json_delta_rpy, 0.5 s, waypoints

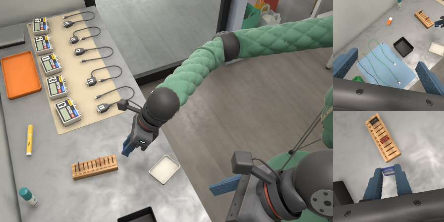R 750 445 98, 45 31 -84, 32 -93 -17, 23. L 471 656 372, 66 17 -73, -9 -95 -30, 110. Camera 472 851 892, 21 -57 -79, -94 -35 0

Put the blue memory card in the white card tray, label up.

{"right": {"position": {"x": -61.2, "y": -12.7, "z": -6.0}, "rotation": {"roll": -8.5, "pitch": 27.6, "yaw": -18.0}, "grip": 0.00}, "left": {"position": {"x": -0.1, "y": 0.0, "z": 0.0}, "rotation": {"roll": 0.0, "pitch": -0.1, "yaw": 0.0}}}
